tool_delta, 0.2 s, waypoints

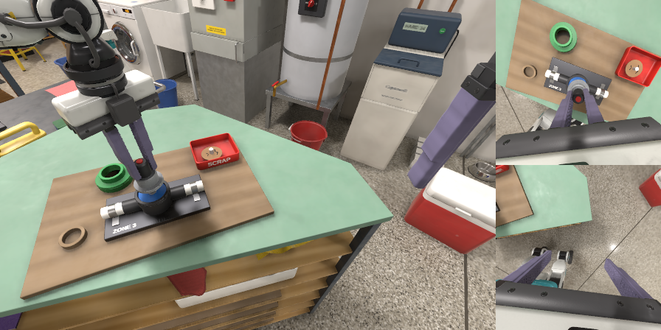R 279 205 186, 0 100 0, 100 0 -7, 128. L -205 317 315, 1 100 0, 64 -1 77, 25. Base. Camera 456, 0 70 71, 100 0 0

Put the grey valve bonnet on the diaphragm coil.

R500500500 L502499513501500500484 B500500500
